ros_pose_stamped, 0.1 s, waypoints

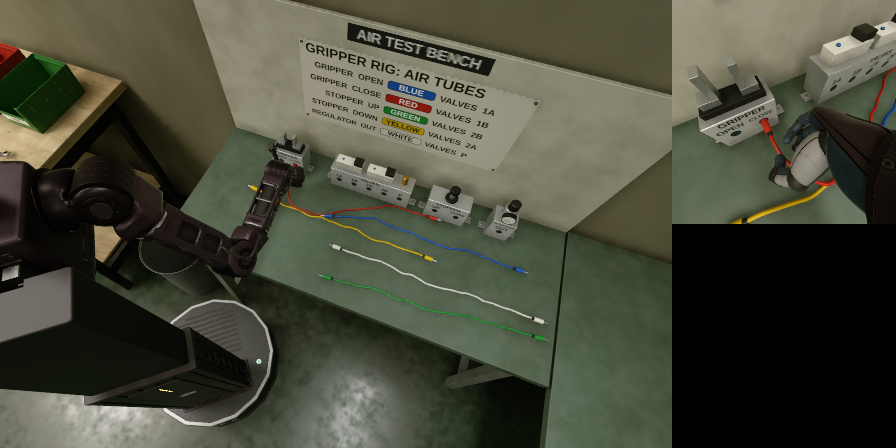R 329 -498 75, 54 35 -77, 4 -92 -39, 9, tips 14 24 90, 15 55 92, 6 37 62, -9 34 55, -18 33 50. Base. Camera -373 -423 1046, 44 -15 -89, -32 -95 1
pose: {position: {x: 0.3291, y: -0.4980, z: 0.0752}, orientation: {x: -0.940, y: 0.037, z: -0.279, w: 0.195}}
gripper: {position: 0.0090}
thumb: {thumb_x: 0.0142, thumb_y: 0.0241, thumb_z: 0.0900}
index: {index_x: 0.0148, index_y: 0.0548, index_z: 0.0918}
middle: {middle_x: 0.0056, middle_y: 0.0367, middle_z: 0.0623}
ring: {ring_x: -0.0087, ring_y: 0.0338, ring_z: 0.0554}
little: {little_x: -0.0181, little_y: 0.0326, little_z: 0.0504}
base: {forward: 0.0000, left: 0.0000, turn_left: 0.000}

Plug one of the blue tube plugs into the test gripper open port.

pose: {position: {x: 0.3224, y: -0.4947, z: 0.0773}, orientation: {x: -0.938, y: -0.043, z: -0.280, w: 0.200}}
gripper: {position: 0.0093}
thumb: {thumb_x: 0.0142, thumb_y: 0.0240, thumb_z: 0.0900}
index: {index_x: 0.0144, index_y: 0.0545, index_z: 0.0920}
middle: {middle_x: 0.0056, middle_y: 0.0367, middle_z: 0.0624}
ring: {ring_x: -0.0088, ring_y: 0.0337, ring_z: 0.0554}
little: {little_x: -0.0179, little_y: 0.0326, little_z: 0.0504}
base: {forward: 0.0006, left: 0.0004, turn_left: 0.001}
